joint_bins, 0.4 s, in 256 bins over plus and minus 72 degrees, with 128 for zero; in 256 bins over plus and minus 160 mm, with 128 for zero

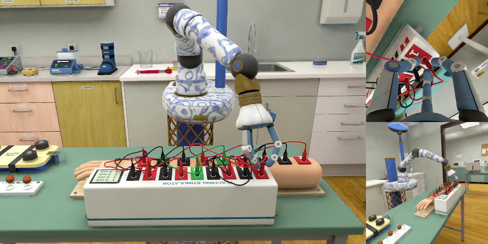R joints 13 58 46 77 -60 39 36, 714 164 952, 44 13 -89, 86 21 46, 23, tips 0 -22 146, 16 9 145, -16 9 145. Torso joints 581. Base. Camera 1356 -24 1297, -94 -1 -34, -1 100 -2

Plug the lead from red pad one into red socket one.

128 128 129 128 129 129 127 66 128 128 128 125 126 128 125 130 129 128 128 128 128
